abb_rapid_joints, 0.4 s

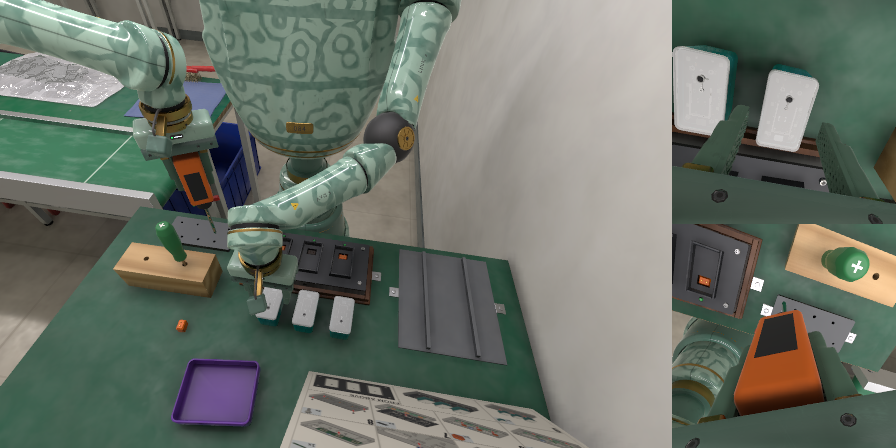R joints 94 48 -109 133 -129 92 35, 315 -178 245, 0 0 -100, 42 -91 1, 42. L joints 46 -8 -57 56 65 -106 76, 453 -38 72, 0 -1 -100, -13 -99 1, 59. Torso joints 450. Base. Camera 736 70 636, -64 3 -76, -2 100 5
T_ROB_R: MoveAbsJ [94.2,47.6,-108.7,133.0,-129.2,91.6,34.6], vmax, fine, tool0;
T_ROB_R: g_MoveTo 41.8;
T_ROB_L: MoveAbsJ [45.5,-7.9,-57.2,55.7,65.2,-106.1,75.8], vmax, fine, tool0;
T_ROB_L: g_MoveTo 59.1;
Set_torso [449.7];
Set_base [0.0,0.0,0.0];

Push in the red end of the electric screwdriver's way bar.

T_ROB_R: MoveAbsJ [89.2,36.9,-103.3,128.0,-131.2,95.5,56.8], vmax, fine, tool0;
T_ROB_R: g_MoveTo 31.9;
T_ROB_L: MoveAbsJ [40.3,0.5,-52.8,73.4,73.2,-107.9,77.5], vmax, fine, tool0;
T_ROB_L: g_MoveTo 46.1;
Set_torso [450.5];
Set_base [-0.1,0.0,0.0];
